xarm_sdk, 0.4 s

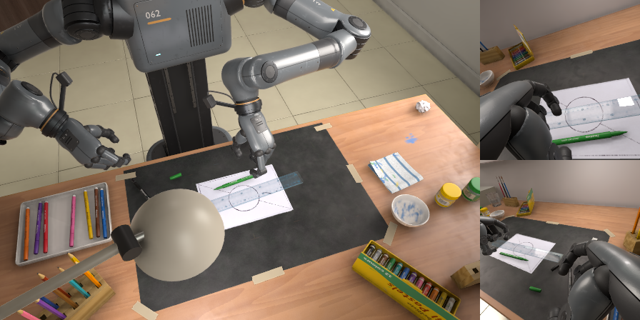R 362 -236 119, -16 65 -74, 99 11 -11, 28, tips 17 15 108, 27 77 109, 6 44 74, -13 40 66. L 471 35 55, 0 -25 -97, -94 -32 8, 28, tips 17 -16 108, 27 -77 109, 6 -43 74, -13 -40 66. Camera 950 -175 741, -57 23 -79, 38 92 -1
right.set_servo_cartesian([361.9, -236.0, 118.6, -171.3, -41.2, 90.8])
right.set_gripper_position(252)
right.move_thumb(17.0, 15.4, 107.8)
right.move_index(26.8, 77.2, 108.8)
right.move_middle(5.6, 43.5, 74.5)
right.move_ring(-13.1, 40.2, 66.3)
left.set_servo_cartesian([470.6, 34.8, 54.6, 175.1, -13.6, -70.3])
left.set_gripper_position(245)
left.move_thumb(17.3, -15.9, 108.2)
left.move_index(26.7, -76.6, 109.2)
left.move_middle(5.6, -43.5, 74.4)
left.move_ring(-13.1, -40.2, 66.3)

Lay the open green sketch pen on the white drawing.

right.set_servo_cartesian([361.7, -235.5, 118.8, -171.3, -41.1, 90.8])
right.set_gripper_position(253)
right.move_thumb(17.0, 14.7, 108.0)
right.move_index(26.7, 77.8, 108.9)
right.move_middle(5.6, 43.6, 74.1)
right.move_ring(-13.2, 40.0, 66.0)
left.set_servo_cartesian([450.7, 78.1, 90.9, 171.8, -28.9, -75.5])
left.set_gripper_position(247)
left.move_thumb(17.4, -15.1, 108.4)
left.move_index(26.4, -76.8, 109.2)
left.move_middle(5.6, -43.5, 74.6)
left.move_ring(-13.2, -40.2, 66.5)
